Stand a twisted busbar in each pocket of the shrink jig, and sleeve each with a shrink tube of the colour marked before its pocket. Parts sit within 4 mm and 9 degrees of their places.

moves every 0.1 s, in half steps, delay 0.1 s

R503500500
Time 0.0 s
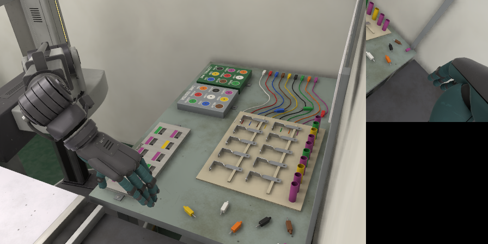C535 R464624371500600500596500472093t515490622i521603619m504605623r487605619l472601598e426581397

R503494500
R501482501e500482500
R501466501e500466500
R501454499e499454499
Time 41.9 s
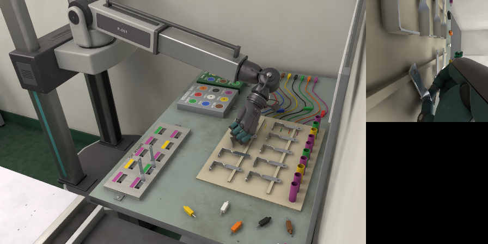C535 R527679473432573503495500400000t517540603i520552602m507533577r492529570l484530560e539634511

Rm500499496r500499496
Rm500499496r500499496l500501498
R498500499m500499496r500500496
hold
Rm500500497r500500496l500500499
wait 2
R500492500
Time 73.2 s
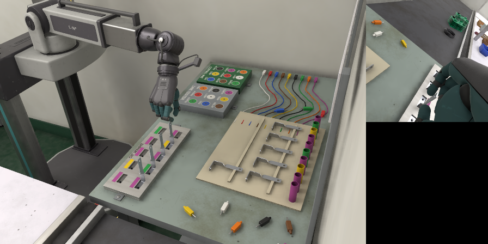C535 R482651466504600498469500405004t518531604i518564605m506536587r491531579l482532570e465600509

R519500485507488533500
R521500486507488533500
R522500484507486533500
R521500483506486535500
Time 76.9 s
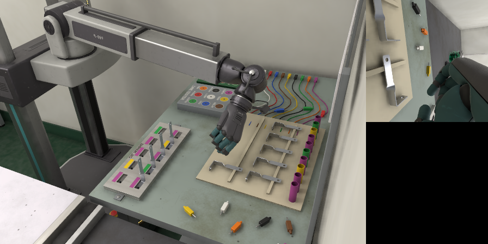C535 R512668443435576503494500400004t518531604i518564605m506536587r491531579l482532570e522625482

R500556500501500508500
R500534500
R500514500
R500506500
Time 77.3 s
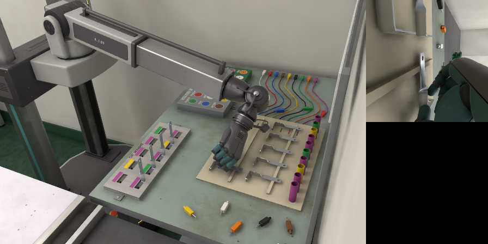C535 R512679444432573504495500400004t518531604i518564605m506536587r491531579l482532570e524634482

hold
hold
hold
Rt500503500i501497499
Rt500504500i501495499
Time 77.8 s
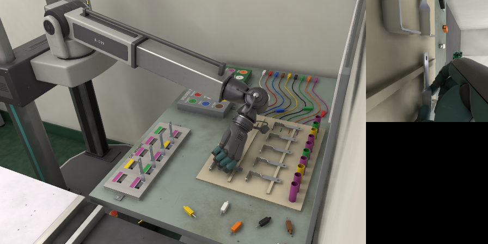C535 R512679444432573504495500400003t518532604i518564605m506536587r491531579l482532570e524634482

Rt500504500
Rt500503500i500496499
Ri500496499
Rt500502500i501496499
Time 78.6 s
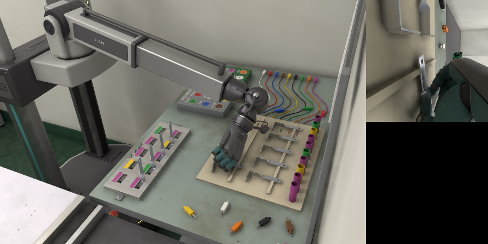C535 R512679444432573504495500400000t518538604i520554603m506536587r491531579l482532570e524634482

Rt501508494i501493495m500498496l501499496
Rt501509495i501492495m500498496r501499496
Rt502509496i502492495m500498496r501499496l502500496
Rt502510495i501492495m500498496r500499496l502500496
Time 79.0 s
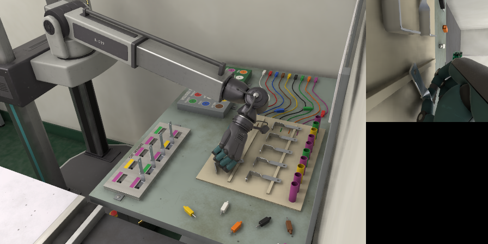C535 R512679444432573504495500400000t518540603i521552601m506533581r492530574l483531565e524634482

Rm500499496r500499496l501499496
Rm501499496r500499496l501499496
Rm501499496r500499496l500499496
R498494499m500499496r500499496
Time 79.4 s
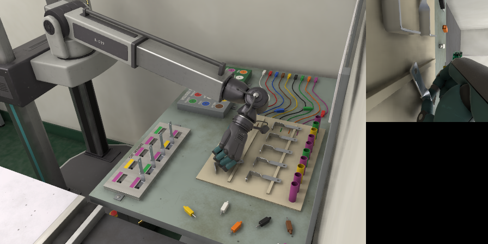C535 R512679444432573504495500400000t518541603i520552601m507532576r492529570l484530560e524634482

R498486499t502510494m500499496r500499496l500500498
R496472502499502494500m500500496r500499496
R489454504495504486500
R481438508494506478500m500501498r500500497l500501499
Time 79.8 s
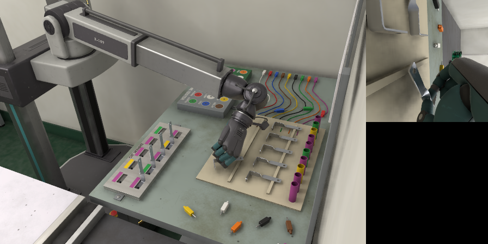C535 R510671444437578503493498400000t518541603i520552601m507532572r492528567l484530558e521628483

R478430513492508471500
R479436517491508468500m500500498
R487450520490508467500
R493462522490510467500m500500499r500501498
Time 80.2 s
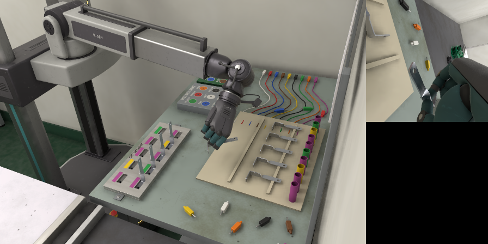C535 R508660448456590501486494401000t518541603i520552601m507532570r492528565l483531557e509612488

R495470524490510467500
R496474525490510467500
R496474525491508466500
R496474525491508466500
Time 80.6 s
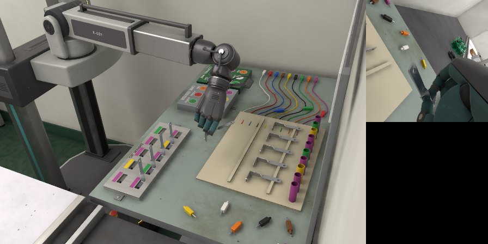C535 R508653454483598496476492403000t518541603i520552601m507532570r492529565l483531556e499605496

R496478525490510467500
R499482524490510467500
R499486524491508466500
R498492526491508466500
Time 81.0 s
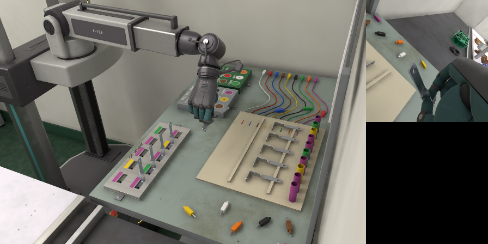C535 R508650459505599490468492405000t518541603i520552601m507532570r492529565l483531556e489602504

R496498525490510467500
R496502525490510467500
R498502526491508466500
R499502524491508466500
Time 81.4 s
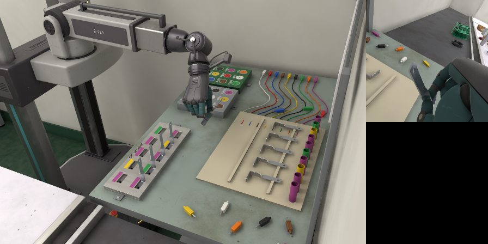C535 R508649464529594481460494409000t518541603i520552601m507532570r492529565l483531556e480604513

R497504523491508468500
R499504522492508471500
R499502517493506477500
R500502513495504484500
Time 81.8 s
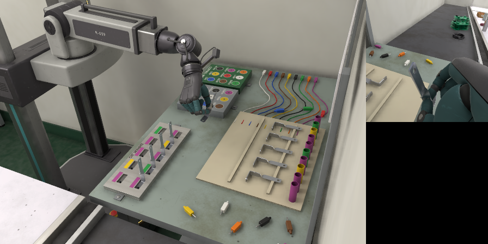C535 R508649469547584473454498411000t518541603i520552601m507532570r492529565l483531556e473608520

R500502507497504488500
hold
hold
hold
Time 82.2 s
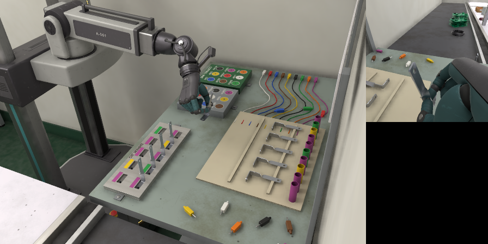C535 R508650470552581471452499412000t518541603i520552601m507532570r492529565l483531556e472609522

B496500500
B484502500
R497498500 B469504500
B456505500
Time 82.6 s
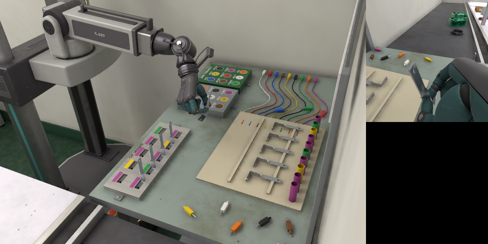C535 R501650475551581471452499412000t518541603i520552601m507532570r492529565l483531556e466609526

B450505501
B451505501
B459504500
B473503500
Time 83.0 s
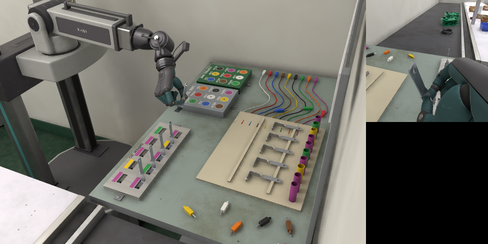C535 R485649485552581471452499412000t518541603i520552601m507532570r492529565l483531556e448609537

B488501500
hold
hold
hold
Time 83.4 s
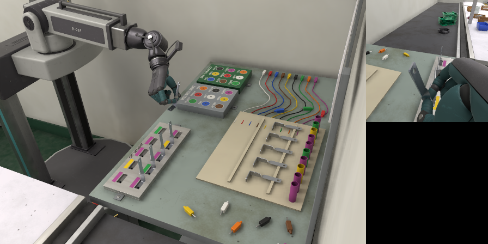C535 R483650486551581471452499412000t518541603i520552601m507532570r492529565l483531556e446609538

hold
R501524498
R506552495499498502500
R508570496
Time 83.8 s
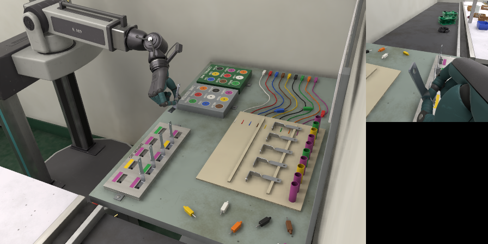C535 R483655486551581471453498412000t518541603i520552601m507532570r492529565l483531556e446614538

R508576496497498500500
R507570498
R504556498
R504536498
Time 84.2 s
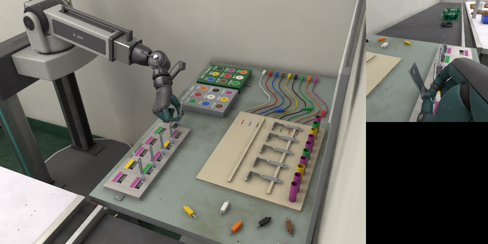C535 R485670486552580470454497412000t518541603i520552601m507532570r492529565l483531556e448626538

R502520497
R501510498500498500500
hold
R500502500
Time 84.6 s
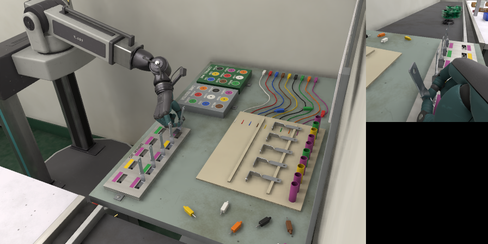C535 R485673486552580471454497411000t518541603i520552601m507532570r492529565l483531556e448629538

hold
R501500498
hold
R501502498
R501506498
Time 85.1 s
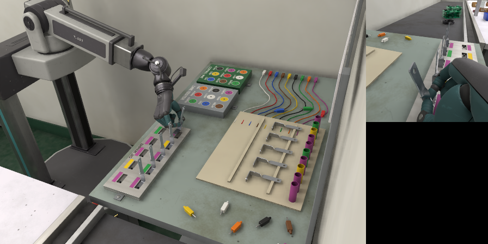C535 R485673486552580471454497411000t518541603i520552601m507532570r492529565l483531556e448629538

R502512497500502500500
R502512497
R501510498
R502506497
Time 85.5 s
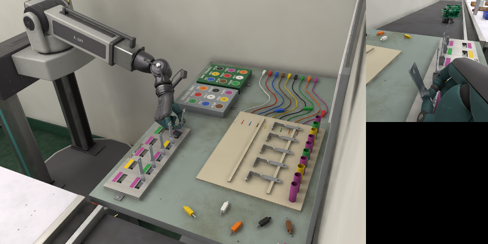C535 R485675486552580470453497412000t518541603i520552601m507532570r492529565l483531556e449631537

R505504496
R505502496
R504502498
hold
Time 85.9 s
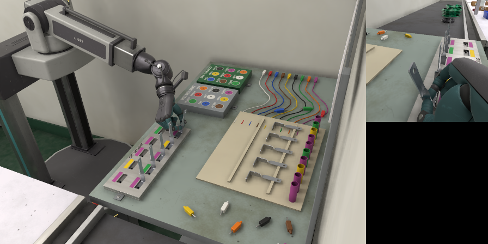C535 R486676485552580470453497412000t518541603i520552601m507532570r492529565l483531556e450631537

R503504500
R503504502500500497500
R502502507
R502502504505502494500
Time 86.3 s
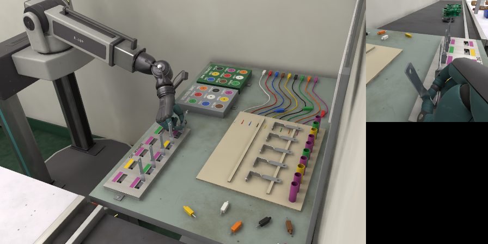C535 R486676486553580470453497412000t517541603i520552602m507532570r492529565l483531556e449632538

R500504500512504491500
R498504499513502490500
R497504498513502490500
R494504498514502495500
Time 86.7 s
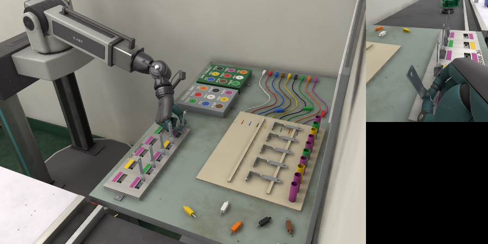C535 R486677486558578476451510413000t517541603i520552602m507532570r492529565l483531556e447630535

R494504498510502503500
hold
R498502499502500501500
R498502499503500500500
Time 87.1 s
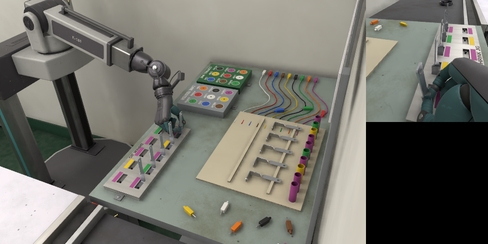C535 R485677486557580479451512414000t518541603i520552602m507532570r492529565l483531556e447629534

hold
hold
Rt501508495i501494497
Rt500503499i500498499
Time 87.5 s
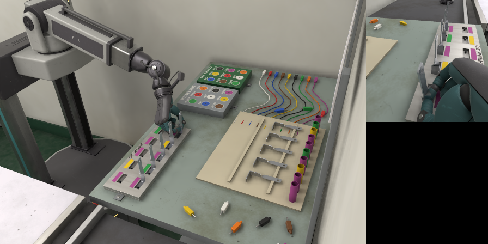C535 R485677486557580480451513414000t518541603i520552602m507532570r492529564l483531556e447629534

Rt500499500i500501500r500500501
Rr500500501
Rt500499500r500500499
Rt500499500i499501500r500500499
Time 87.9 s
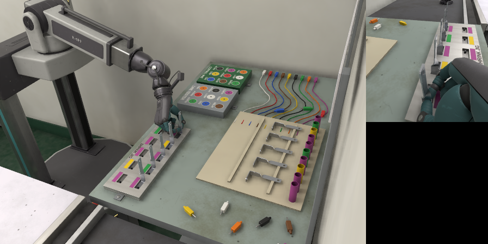C535 R485677486556580480451513414000t517539604i520554602m507532570r492528565l483531557e447629534

Rt500497500i499503500
Rt500492500i498509502m500500504r500500503l500500503
Rt500491500i498510502m500501507r499501507l500500505
Rt500494500i499507502m499502512r499501508l499501510
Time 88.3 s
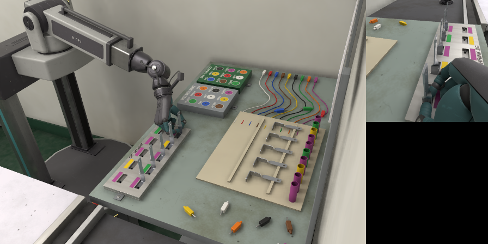C535 R485677486556580479451513414000t517532603i518562604m507533574r492528568l483531559e447629534

Rt500499501m499502509r499504510l500500506
Rm499502506r499504510l500500503
R500500497t500501500m500501503r499505510l500500505
R493492500m500501503l500501506
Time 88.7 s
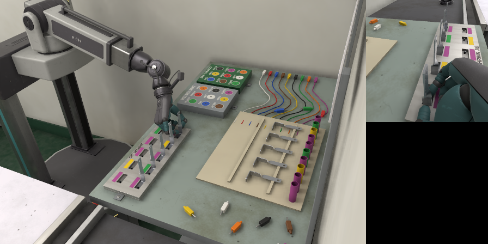C535 R485677486556580479451513414004t517531604i518565605m506535583r491532579l483531566e447629534

R485480503m500501503
R481474505m500501503r500500499l500501502
R482476507m500501502r501498496
R490486503r501498496
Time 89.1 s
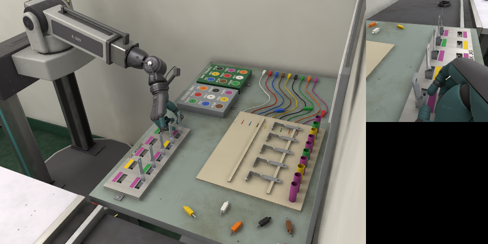C535 R481672488557580479451513414004t517531604i518565605m506536586r491533580l482532571e443625535

hold
R501500498r500499498
hold
R501496498
R501472498
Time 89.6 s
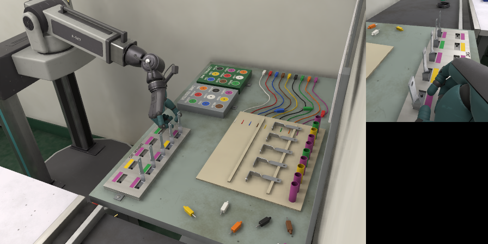C535 R481671488557580479451513414004t517531604i518565605m506536587r491532579l482532570e443624536

R501444498
R502426501500500503500
R506424502501498506500
R514440505502494514500
